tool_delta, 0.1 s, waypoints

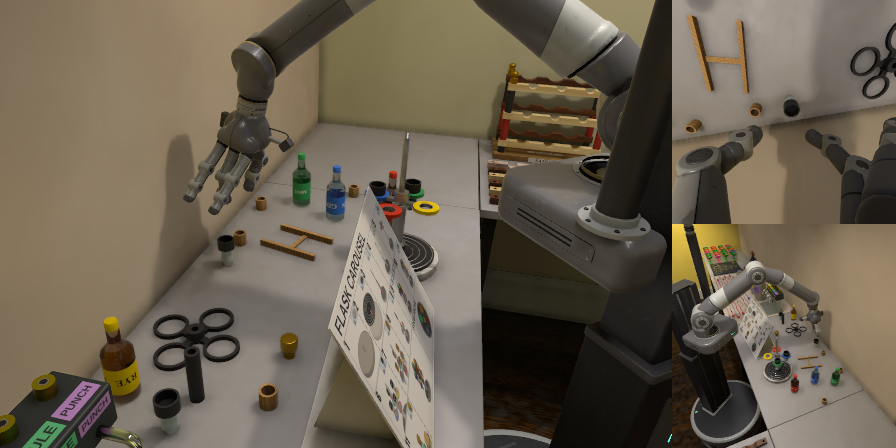R -194 472 1041, -20 98 4, -44 -5 -90, 57, tips 0 -41 176, 30 124 157, 0 40 178, -30 124 157. Base. Camera 660, 2 47 88, 100 -3 0

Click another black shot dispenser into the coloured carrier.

R496522558500499492501t500500500i500500499m500501500r500500500 B501500500
